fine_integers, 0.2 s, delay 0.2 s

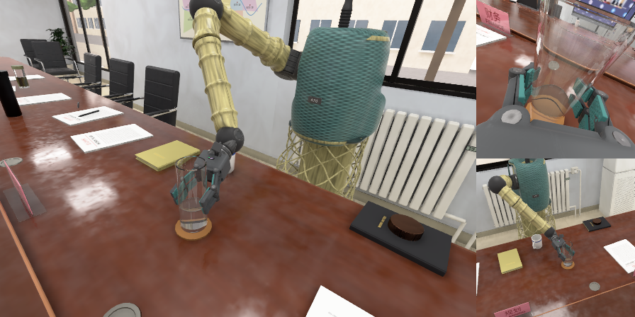R 915 34 97, 90 28 -34, 29 -96 -1, 70. Camera 1218 418 459, -69 -56 -45, -65 76 5
91540,3368,9718,-24124,-3582,-16875,6956

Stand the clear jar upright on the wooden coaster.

91508,3278,8751,-24117,-3580,-16887,5557
